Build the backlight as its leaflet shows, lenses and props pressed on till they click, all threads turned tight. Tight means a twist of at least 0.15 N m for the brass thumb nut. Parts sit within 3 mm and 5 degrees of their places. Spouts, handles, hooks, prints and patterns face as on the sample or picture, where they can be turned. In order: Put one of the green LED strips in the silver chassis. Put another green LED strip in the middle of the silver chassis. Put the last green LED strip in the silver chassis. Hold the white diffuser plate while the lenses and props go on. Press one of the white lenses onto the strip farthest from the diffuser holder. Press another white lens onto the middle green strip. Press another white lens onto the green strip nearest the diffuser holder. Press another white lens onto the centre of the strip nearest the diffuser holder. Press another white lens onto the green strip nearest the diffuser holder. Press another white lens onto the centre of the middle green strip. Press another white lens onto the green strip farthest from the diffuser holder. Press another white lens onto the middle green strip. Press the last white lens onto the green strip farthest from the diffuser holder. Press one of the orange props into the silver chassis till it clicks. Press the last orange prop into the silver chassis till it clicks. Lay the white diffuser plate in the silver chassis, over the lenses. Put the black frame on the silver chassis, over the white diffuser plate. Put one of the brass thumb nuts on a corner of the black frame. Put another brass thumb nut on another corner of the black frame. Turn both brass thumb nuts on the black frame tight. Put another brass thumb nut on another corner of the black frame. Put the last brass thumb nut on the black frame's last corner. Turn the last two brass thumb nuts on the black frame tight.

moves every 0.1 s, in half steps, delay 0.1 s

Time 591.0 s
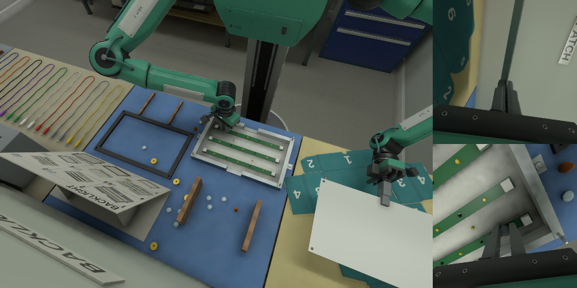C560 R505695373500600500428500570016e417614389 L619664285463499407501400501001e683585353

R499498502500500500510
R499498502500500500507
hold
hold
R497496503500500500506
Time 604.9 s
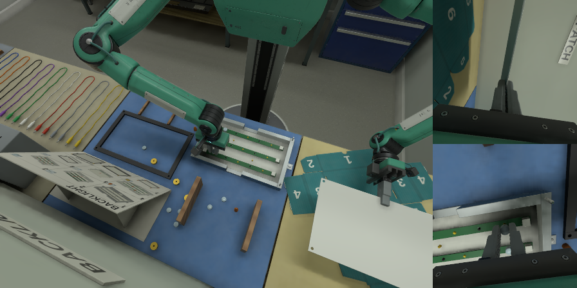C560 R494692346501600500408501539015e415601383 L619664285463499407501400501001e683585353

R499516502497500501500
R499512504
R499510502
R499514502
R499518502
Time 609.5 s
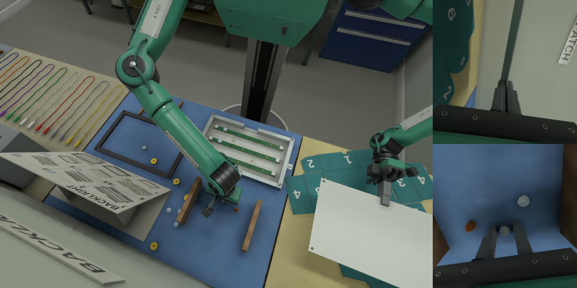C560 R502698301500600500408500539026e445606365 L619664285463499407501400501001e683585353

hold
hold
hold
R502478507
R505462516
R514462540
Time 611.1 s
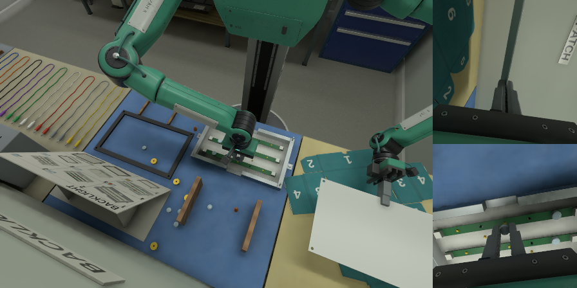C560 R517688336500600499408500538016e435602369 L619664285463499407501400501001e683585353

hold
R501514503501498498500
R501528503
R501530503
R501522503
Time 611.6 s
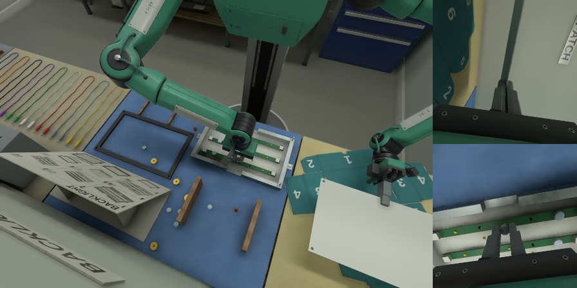C560 R517691336501600500408501539016e435604369 L619664285463499407501400501001e683585353

R499516502
R499512504
R499510504
R499514504
R499518504
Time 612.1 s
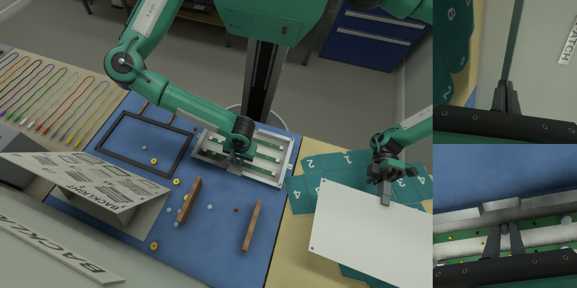C560 R517695336501600500408501539016e436606370 L619664286463499407501400501001e683585353

R499520502
R499522502
R499520504
R499510504
R499500504
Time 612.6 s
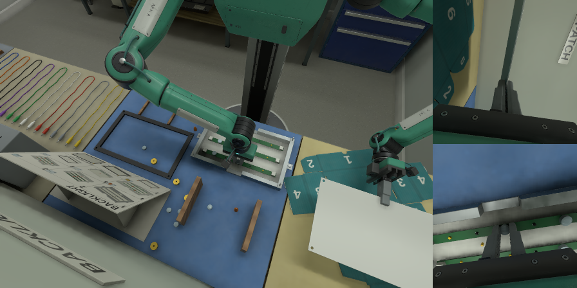C560 R517696336501600500408501539016e437607370 L619664286463499407501400501001e683585352

R499498504
hold
hold
hold
hold
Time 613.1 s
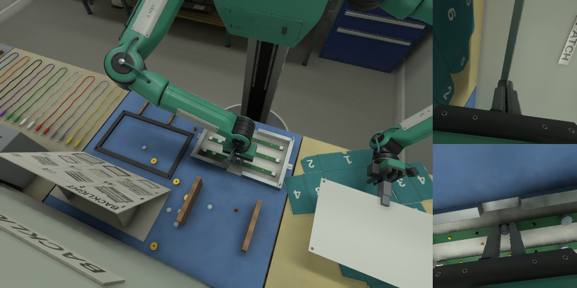C560 R517696336501600500408501539016e436607370 L619664285463499407501400501001e683585353

R499498502500500500510
R499498502500500500507
hold
hold
R499494502
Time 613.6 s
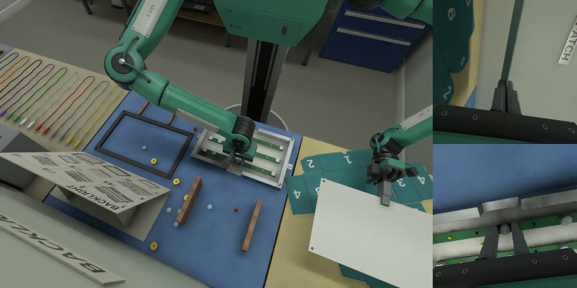C560 R517695336501600500408501539023e436606370 L619664285463499407501400501001e683585353

R499478502
R499458502
R496448499
R490450491500500500506
R478468470
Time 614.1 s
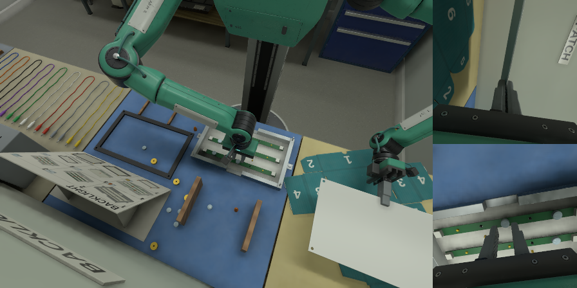C560 R517687336501600500408501539023e435603369 L619664285463499407501400501001e683585353

R463488446
R450504422
R441512409
R438516402
R436518401
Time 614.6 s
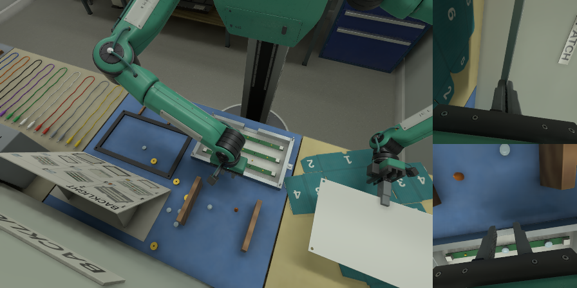C560 R505686318501600500408500539029e433599369 L619664285463499407501400501001e683585353

R437516403
R441516411
R457520433
R470524456
R487516481
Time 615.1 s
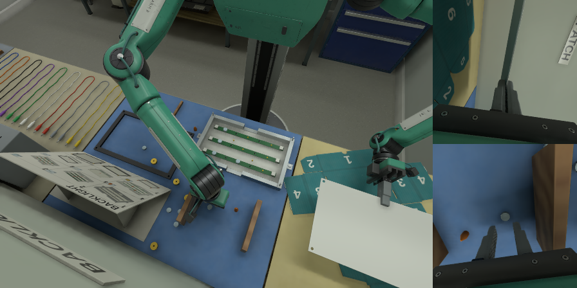C560 R491692295501600501408500539029e439602366 L619664285463499407501400501001e683585353

hold
R499498502
hold
R499500502
R499508504499502502500
R496518505
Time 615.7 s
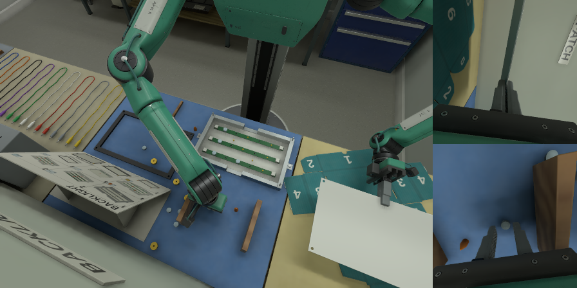C560 R490693293501600500408501539029e442603366 L619664285463499407501400501001e683585353

R497520503
R499518502498500499500
R499510502
hold
hold
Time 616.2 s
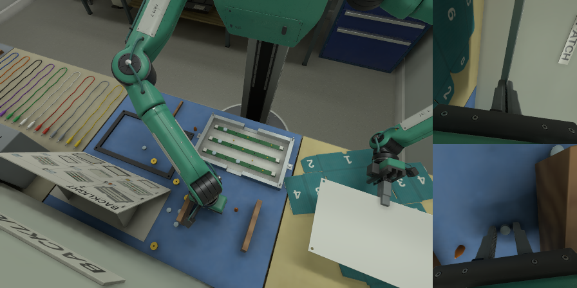C560 R490698294500600499408500539029e443606366 L619664285463499407501400501001e683585353

R499498504500500500471
hold
hold
hold
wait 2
R499478502
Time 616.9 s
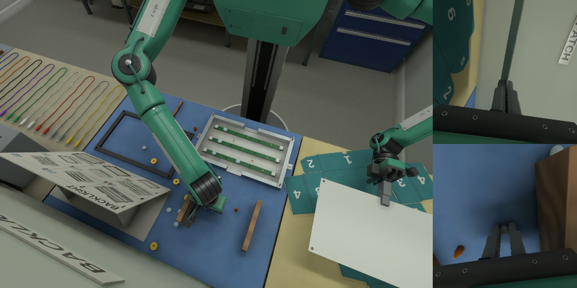C560 R490698294500600500408500539016e443606366 L619664285463499407501400501001e683585353

R503458505
R515450513
R534460526
R560476543
R582488557
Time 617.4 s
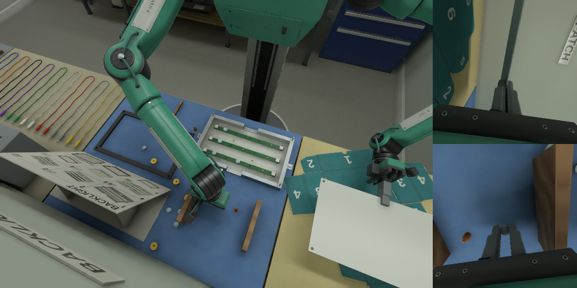C560 R493690296500600499408500539016e440601366 L619664285463499407501400501001e683585353

R596492567
R599492570500498500500
R601492571
R601494571
R600494569
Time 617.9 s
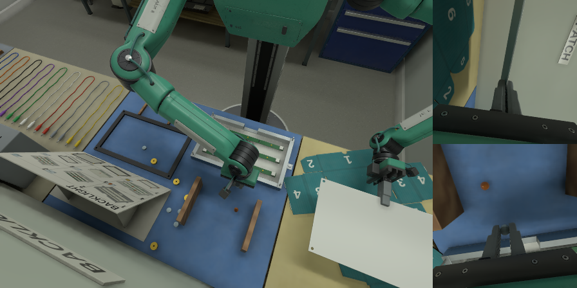C560 R517688312500600499408500539016e446601363 L619664285463499407501400501001e683585353

R591494564
R570500550
R549506537
R525506521
hold
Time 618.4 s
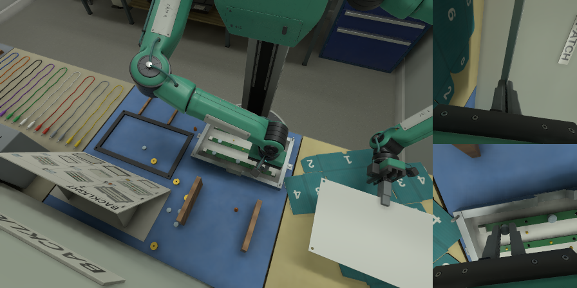C560 R539688326500600499408500539016e457604360 L619664285463499407501400501001e683585353

hold
hold
R500512500
R503526499
R502528501
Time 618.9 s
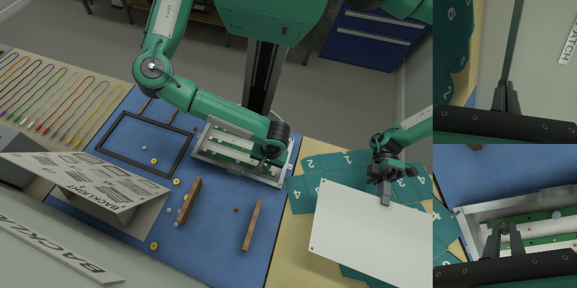C560 R540689327500600500408500539016e458605360 L619664285463499407501400501001e683585353

R499522502
R497516501
R497512501
R499510502
R499512502
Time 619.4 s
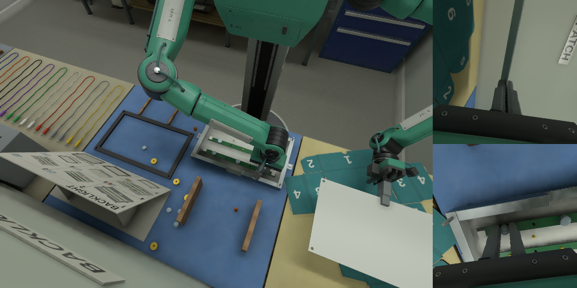C560 R540695327500600500408500539016e459608361 L619664285463499407501400501001e683585353

R499518502
R499520502
R499522502
R499518502
R499508502
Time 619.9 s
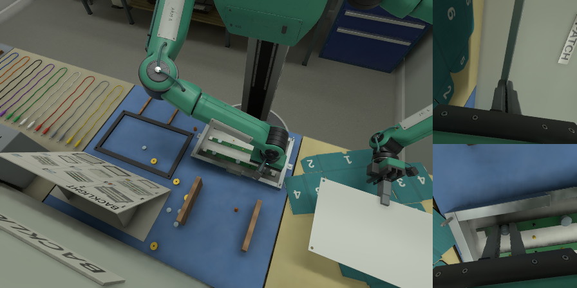C560 R540696327500600499408500539016e460608361 L619664286463499407501400501001e683585352

R499498502
R499496502
hold
hold
hold
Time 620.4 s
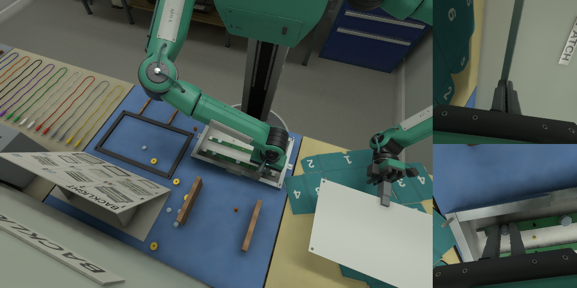C560 R540695326500600500408500539016e459608361 L619664285463499407501400500001e683585353

hold
R499496504
hold
hold
hold
R499498502500500500510
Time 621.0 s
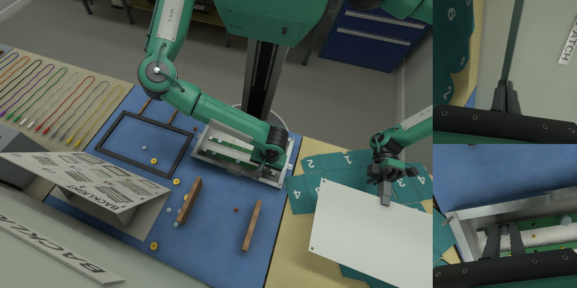C560 R540695327500600499408500539016e459608361 L619664285463499407501400501001e683585353

R499498502500500500507
hold
hold
R496486501500502500506
R490464499500506500500
R472444489500516500500
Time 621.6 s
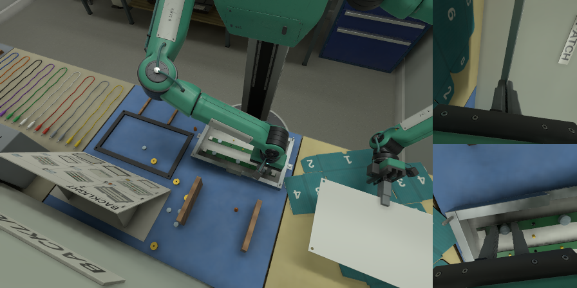C560 R540694327500600500408500539023e459607361 L619664285463499407501400501001e683585353

R445434476500532500500
R420428463500546500500
R404420458500554500500
R401416455500558500500
R399414454500560500500
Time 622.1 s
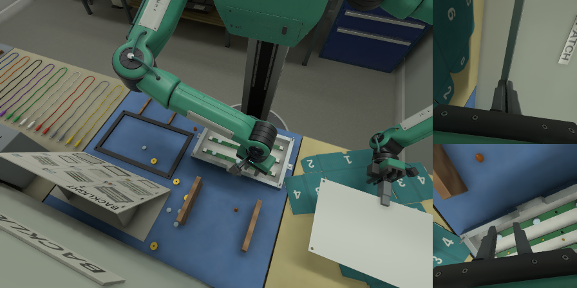C560 R524677319500600500425500566029e445598362 L619664285463499407501400501001e683585353

R400416452500560500500
R400416452500560500500
R399416454500558500500
R399414454500558500500
R401414455500558500500
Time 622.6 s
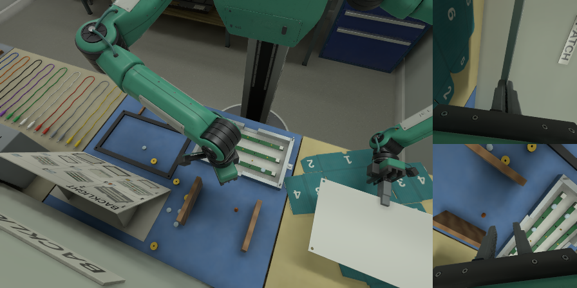C560 R498655306500600500470500595029e429586368 L619664285463499407501400501001e683585353

R400414452500560500500
R398428452500560500500
R394450450500562500500
R410500460499552502500
R445562476499532502500
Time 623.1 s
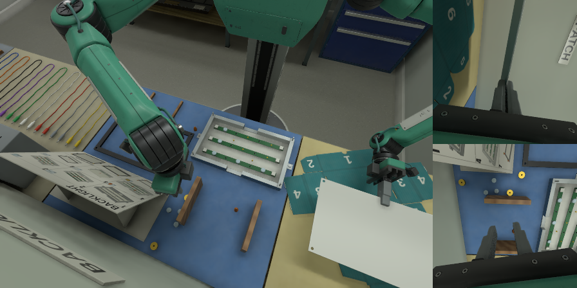C560 R471636293501600500524500597029e421576372 L619664285463499407501400501001e683585353

R475606492500514500500
R492620499
R499622504
R501622504499500502500
R501620504
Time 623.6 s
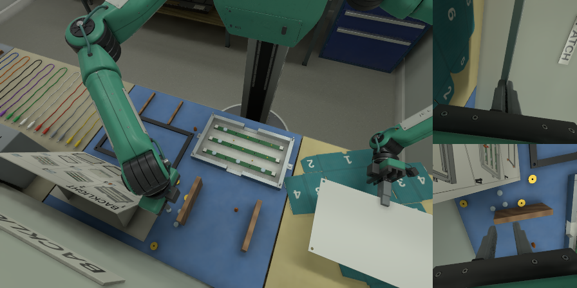C560 R464660289501600500539499592029e423589372 L619664285463499407501400501001e683585353

R501620503
R499608502
R499588504498500499500
R499558504
R499524502
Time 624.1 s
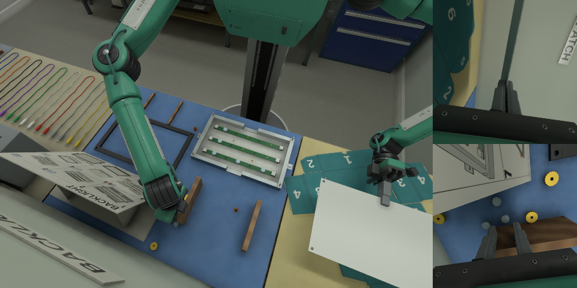C560 R464690290500600501539499592029e431604372 L619664285463499407501400501001e683585353

hold
hold
R499498504
R499504504
R499512504
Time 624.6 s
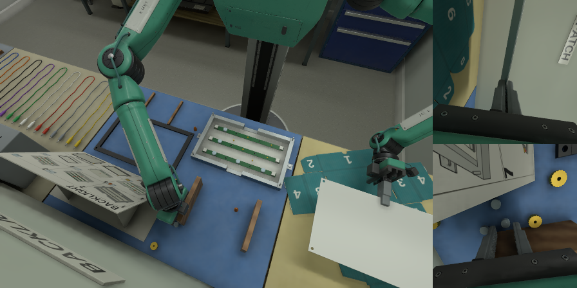C560 R464693289500600500539500592029e433606372 L619664285463499407501400501001e683585353

R499518504497498501500
R499520504
R501514504
hold
hold
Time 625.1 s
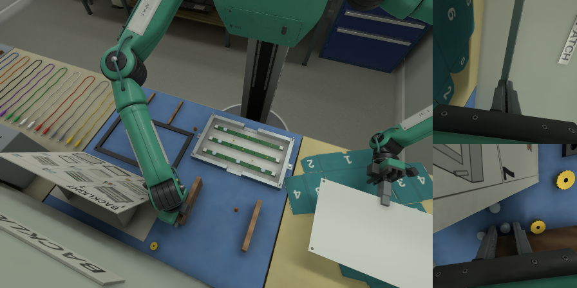C560 R464698290500600499538501592029e434608372 L619664285463499407501400501001e683585353

R499498502500500500471
hold
hold
R499498504
hold
hold
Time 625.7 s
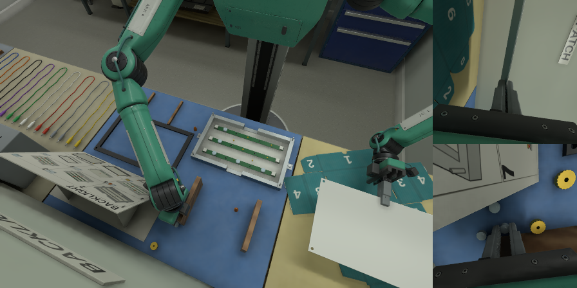C560 R464698290500600499538501592016e434608372 L619664285463499407501400501001e683585353

hold
R499468502
R499438502
R499414502
R500408506
R507406511500496500500
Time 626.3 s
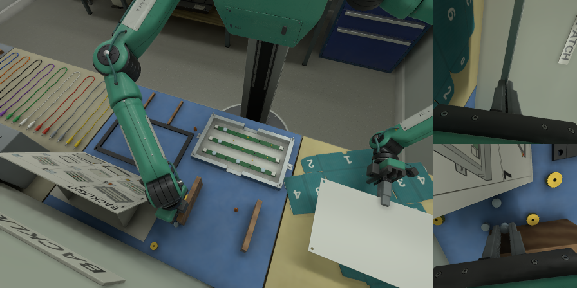C560 R464688290500600499538501592016e430603372 L619664285463499407501400501001e683585353

R520416523501488498500
R546448551502472501500
R571480578502458501500
R587502594502450501500
R590508597501446498500e494500504
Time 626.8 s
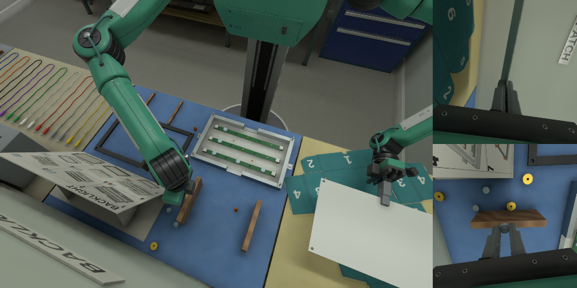C560 R473671299499600499521501598016e422594375 L619664285463499407501400501001e683585353

R591514600501444498500
R591514600501446498500
R591516600502446501500
R591514600502446501500
R594514598503446499500
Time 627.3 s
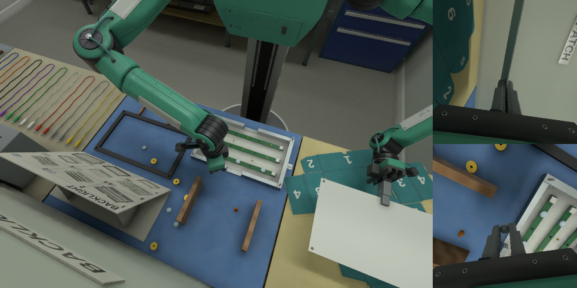C560 R497675324500600499472501596016e422595375 L619664285463499407501400501001e683585353

R590514597501446498500
R581514588500450500500
R566516574500460500500
R545524549500474500500
R523534526501486498500
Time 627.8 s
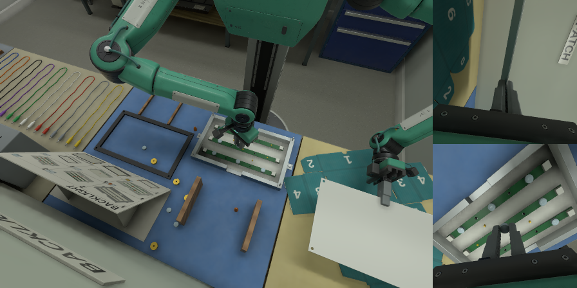C560 R519679347500600499433500574016e432599369 L619664285463499407501400501001e683585353

R507540511
R499538504
R499524502
hold
R499498502
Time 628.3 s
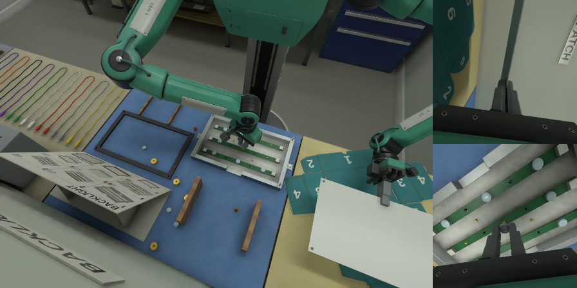C560 R522688350500600500428500570016e436605370 L619664285463499407501400501001e683585353

hold
R497500501
R499514502
R503528503
R503528503
R501522503
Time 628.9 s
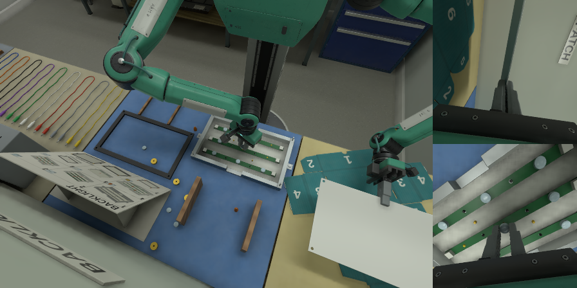C560 R523691350500600500428500570016e436607370 L619664285463499407501400501001e683585353

R499516502
R499512502
R499510502
R499512504
R499518504
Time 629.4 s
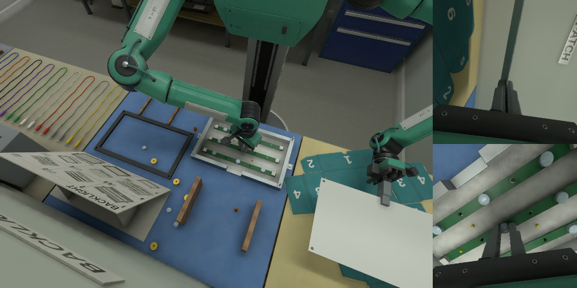C560 R523695350500600500428500570016e437609370 L619664286463499407501400501001e683585353

R499520502
R499522504
R499518504
R499506504
R499498504
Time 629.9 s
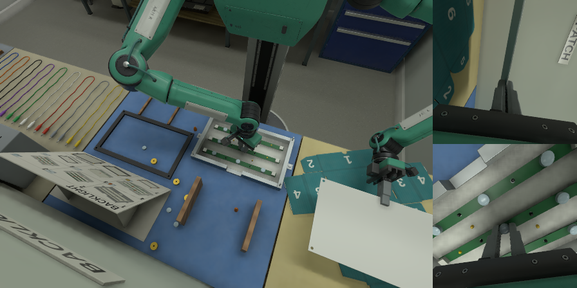C560 R523696350500600499428501570016e438609370 L619664286463499407501400501001e683585352

R499494502
hold
hold
hold
hold
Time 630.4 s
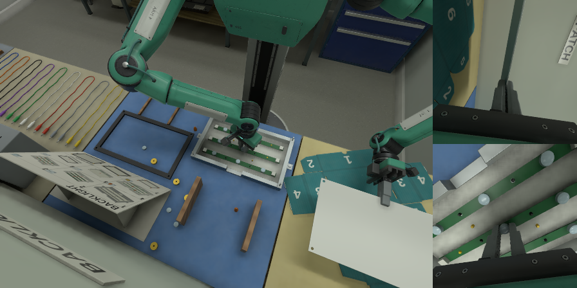C560 R523695350500600500428500570016e437609370 L619664285463499407501400501001e683585353

R499498504500498500510
R499498504500498500507
hold
hold
R499496502
R499476502
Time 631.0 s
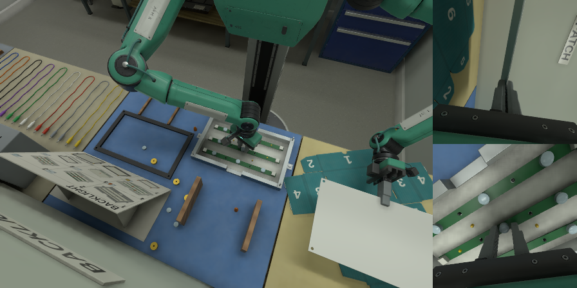C560 R523695351500600500428500569023e437609370 L619664285463499407501400501001e683585353

R497454501499502502506
R493444496499504502500
R485446487499506502500
R463458465499516504500
R438470444497528508500
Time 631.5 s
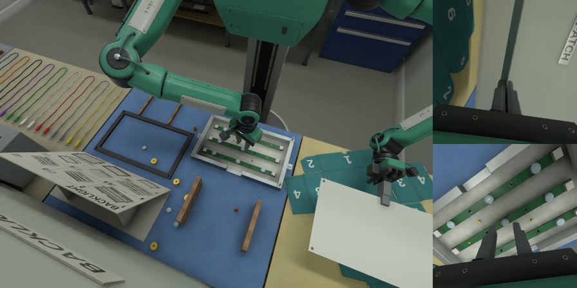C560 R521684348499600499430500572029e435603369 L619664285463499407501400501001e683585353

R418476423497536509500
R407480411496542511500
R402480407496544513500
R402480407496544513500
R404480409494544513500
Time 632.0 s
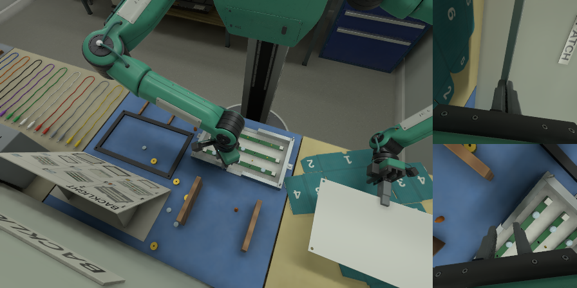C560 R498678326489599499460496591029e428596371 L619664285463499407501400501001e683585353

R402480409494544513500
R402480409496544513500
R404480409496544513500
R409482411494542513500
R415486419494538513500
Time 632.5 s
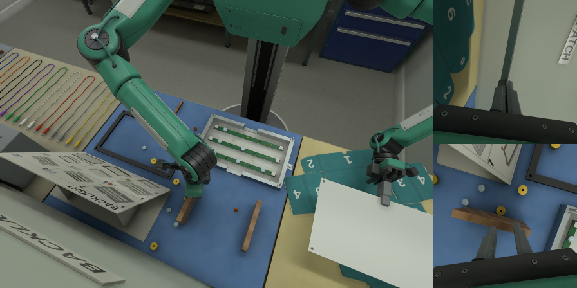C560 R473673302478598503500497600029e428592370 L619664285463499407501400501001e683585353

R431502441495528509500
R452522465496516505500
R470538488499508504500
R479544499
R484546505
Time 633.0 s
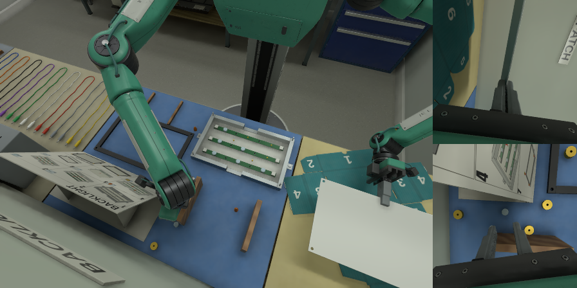C560 R459678290473596506519500598029e434593367 L619664285463499407501400501001e683585353

R488544504
R492526504
hold
hold
hold
R492514506498500499500
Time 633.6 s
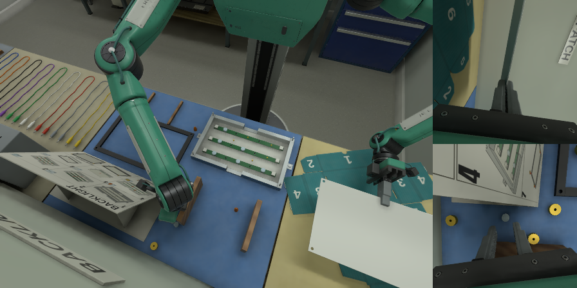C560 R457685291473596505519500598029e436598367 L619664285463499407501400501001e683585353

R484532510
R482544509498500499500
R485544506
R490538505
R492528506
